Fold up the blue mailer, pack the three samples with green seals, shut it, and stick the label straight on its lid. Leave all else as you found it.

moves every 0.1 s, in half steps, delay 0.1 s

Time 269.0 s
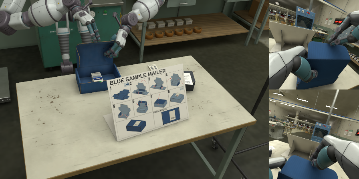C539 R462683583545585473529457414000t519548653i530560654m506561654e322692628 L476714599433569473465502594004t522453652i530428654m506429653e568654730

Lt501483493i500512495e506468481
Lt501481493i499513495
Lt501478492i499515495m500507497
Lt501483494i499512496m500506497
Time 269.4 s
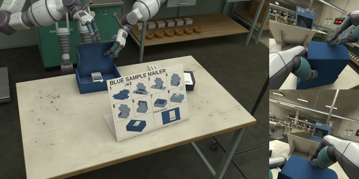C539 R462683583545585473529457414000t519548653i530560654m506561654e322692628 L476714599433569473465502594004t522453652i530427654m506429653e569648727

Lt501480492i500514495m501507497
Lt502477491i500516494m501508496
Lt501480492i500514495m501507497
Lt500493498i499505499m500503499
Lt500501500i499500500m499500500
Li499499500m499499500
Lt500501500
Li500499500m500499500
Lt500502500i500497500m500497500
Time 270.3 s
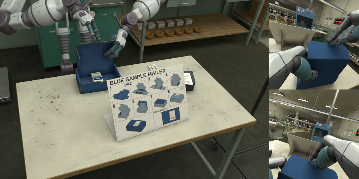C539 R462683583545585473529457414000t519548653i530560654m506561654e322692628 L476714599433569474465502594007t522455652i529426655m505428653e570648727

Lt500508500i500493500m500492500
Lt499514500i501489499m500488500
Lt499515501i501486499m500487501
Lt500513501i501484499m500488501
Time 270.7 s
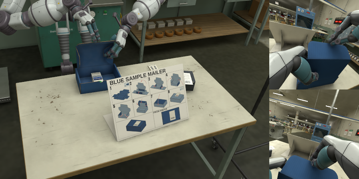C539 R462683583545585473529457414000t519548653i530560654m506561654e322692628 L476714599433569474465502594027t521465653i530416654m505418653e569648727

Lt500511501i500484499m501490501
Lt500507500i500488499
hold
Li500499500
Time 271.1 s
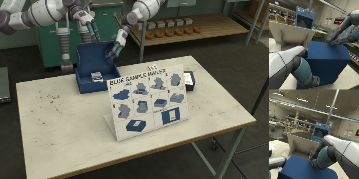C539 R462683583545585473529457414000t519548653i530560654m506561654e322692628 L476714599433569474465502594054t521477653i530398653m506406655e569648727

Li500505501
Li500508501
Li500509501
Li500508501
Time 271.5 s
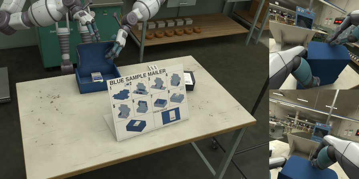C539 R462683583545585473529457414000t519548653i530560654m506561654e322692628 L476714599433569474465502594054t521478653i530401654m506406655e569648727

L509500504
L523496507i500504500
L536492512
L547490517
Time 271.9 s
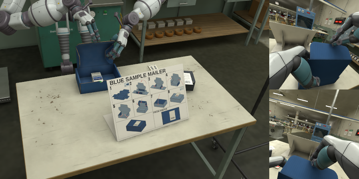C539 R462683583545585473529457414000t519548653i530560654m506561654e322692628 L479713600433569473465502594051t521478653i530407655m506406655e570647728

L561490522
L568486526t500501500i499499500m500499500
L546496533492500488500t500503500i500496500m500498500e510474547
L515508540481502475500e503506550
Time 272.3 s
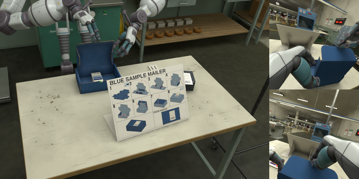C539 R462683583545585473529457414000t519548653i530560654m506561654e322692628 L491711605434570473465503594051t521478653i530408655m506405655e573639737

L496516546476502470500i500497500e496530552
L494516546474500470500e493538556
L491512541473500467500t501501500i500498500m500498500
L481518537468500460500t501503500i500497500m500497500
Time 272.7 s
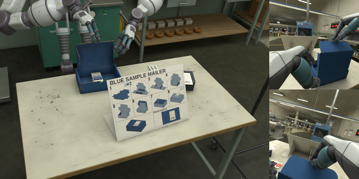C539 R462683583545585473529457414000t519548653i530560654m506561654e322692628 L492714614450577460469527591056t521481653i530404655m506404655e573643748

L468520532463500455500
L457524525460500450500t500501500i500499500m500499500
L434528503452502440500t500503500i500497500m500497500e464596479
L405530483442502431500t500501500i500499500m500499500e446624449
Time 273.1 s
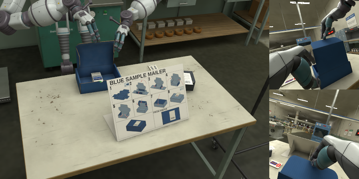C539 R462683583545585473529457414000t519548653i530560654m506561654e322692628 L486718619478576440485559580061t522483653i530401655m506401655e569655754

L392534471437502426500t500504500i500496500m500496500e429638435
L390536469437500424500t500501500i500499500m500499500e419632432
L392538469440500423500t500504500i500496500m500496500e414618427
L395538466441500427500t500501500i500499500m500499500e415598423
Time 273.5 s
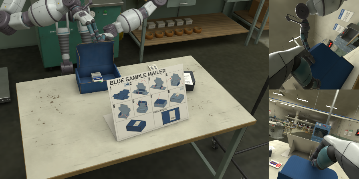C539 R462683583545585473529457414000t519548653i530560654m506561654e322692628 L466723612511545411527585546067t521486653i530399655m506398655e556681742

L407538448452502442500t500504500i500496500m500496500e419576416
L423534431467502458500t500501500i500499500m500499500e429556416
L460522440483500478500t500504500i500496500m500496500e456528441
L492510461495500493500t500507500i500494500m500494500
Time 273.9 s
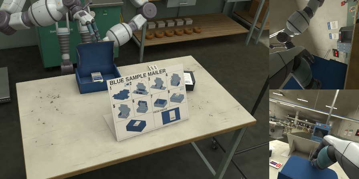C539 R462683583545585473529457414000t519548653i530560654m506561654e322692628 L448729601522508403559578519072t521488653i530396655m506395655e539698725

L506500481t500506500
hold
hold
hold
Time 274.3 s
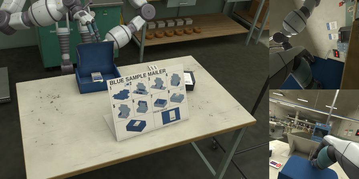C539 R462683583545585473529457414000t519548653i530560654m506561654e322692628 L449730597522507403560577519084t521494653i530390655m506390655e536700721

hold
hold
Lm500499500
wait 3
Rt503505499i500498500m500498500
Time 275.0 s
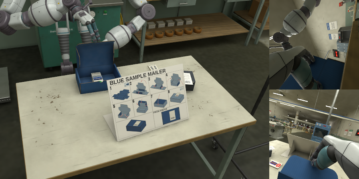C539 R462683583545585473529457414000t519548653i530560654m506561654e322692628 L449730597522507403560578519084t521495653i530390655m506389654e536699721

Rt502505499
Ri500498499m500498499
Rt502504499i500498499
Lm499499500
Rt502503499
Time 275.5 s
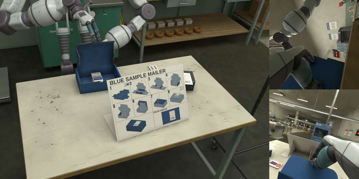C539 R462683583545585473529457414000t519549653i530562655m505562655e322692628 L449730597522507403560578519084t521495653i530390655m506389654e536699721

hold
Lm500499500
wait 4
Ri500498499
hold
hold
hold
Lm501500501
hold
hold
hold
Rt501502498 L500500498
hold
Rt501502499 Lm500500499
hold
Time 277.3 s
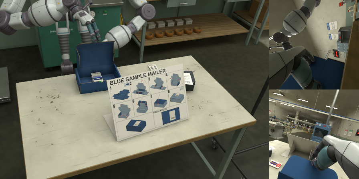C539 R462683583545585473529457414000t519549652i531562654m505562655e322692628 L449730597522507403560578519084t521495653i530390655m506389655e536699721

R502508492510500502500
R506520481531500509500 L502502500500502498500
R512536466553500518500 L502502500502502500500
R518546449570500524500 L503502497503498503500
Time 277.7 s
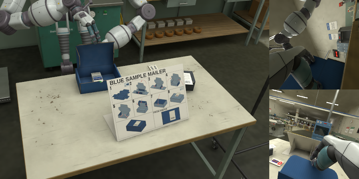C539 R462685582543588481530466411000t519549652i531562654m505562655e324691626 L449729597521507402561577519084t521495653i530390655m506389654e537699721

R520556441578500528500t502505499i500496499e583456443 L502500492505492505500
R519560443582500529500t502506499 L502498492507488506500
R517560451570500524500i499496499 L502496492511486507500
R515558460545500516500 L502496492512484509500
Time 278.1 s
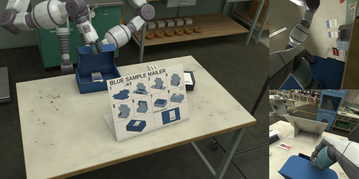C539 R465697573525591532531524408000t520549653i531562654m505562654e341682615 L450730596525511404557578524085t521495653i530390655m506389654e535701722

R513558460524500510500t502505499 L503494488516480510500
R513562450513500505500t502501500i500501500m500503500 L502494482526476512500
R515566444509502504500t502500500i500506501m500505500 L502494480532474511500e472522496
R513566452507502504500t501495500i500510501m500509500 L505498479533476509500e474516486
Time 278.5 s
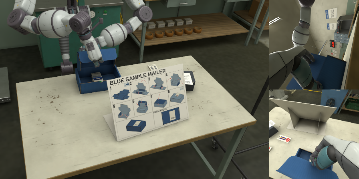C539 R468708564517581555528550418000t520549653i530562655m505562654e354680612 L451729594537526411547578542085t521495653i530389655m506389654e530705724

R513566462507500504500t501499500i499504499m500504500 L504502480532480505500
R511562472505500503500t500494501i499504499m500505500 L504504482530484503500
R506550481503502503500t500490501i500505499m500506500 L503504486524488501500
R502526490500502500500t499486501i500508500m500508500 L502502492514494501500
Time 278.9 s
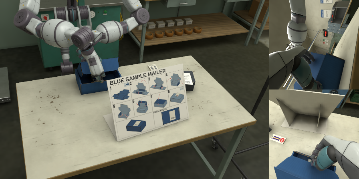C539 R471722556515577562527557422000t522550652i530569654m505569654e363679611 L452730591548547426535567565086t521495653i530388654m506389654e525708720

Rt499485501 Li500503500
Rt498487501
Rt498489501 L502504498i501504500
Li501504501
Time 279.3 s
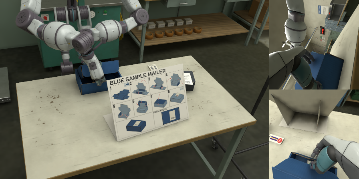C539 R471725555515577562526557423017t522539652i530577654m505576654e365679612 L452730590549551430534564569086t521495653i529387654m506389654e524708719

Li501505501
Rt498494502
R502506498500498500500t498492502i500503500m500503500 L504506493504496499500i501505501
R508524492503496503500 L504508484511490498500i501506501
